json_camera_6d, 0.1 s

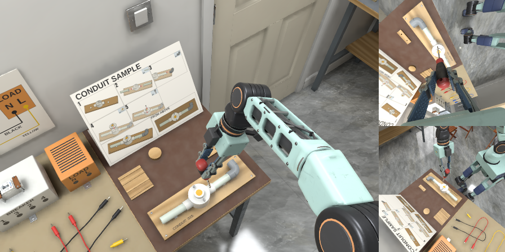R 44 111 911, -31 61 73, 33 79 -51, 32. Camera 1082, -2 -55 -84
{"arm": {"position": [0.044, 0.111, 0.911], "rotation": [0.892, -0.083, 0.445, 0.330, 0.791, -0.515], "gripper": 0.032}}

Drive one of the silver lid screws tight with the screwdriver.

{"arm": {"position": [0.051, 0.127, 0.903], "rotation": [0.859, 0.057, 0.509, 0.262, 0.805, -0.533], "gripper": 0.027}}
